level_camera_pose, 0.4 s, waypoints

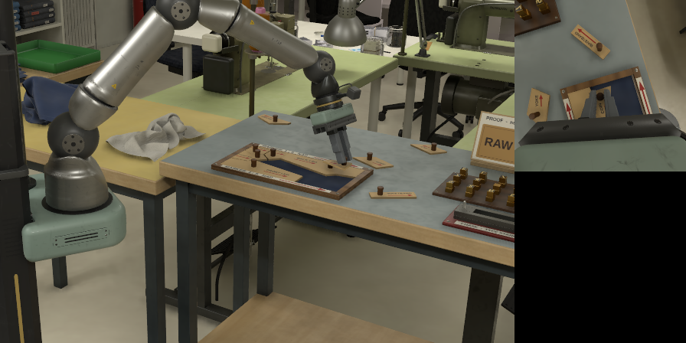R 222 703 1866, 29 92 -27, -67 0 -74, 13. Base. Camera 768, 1 37 93, 100 -2 0
R555676716529592473433500426013 B500500500

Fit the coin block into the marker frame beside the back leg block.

R557681715529592472430500428000
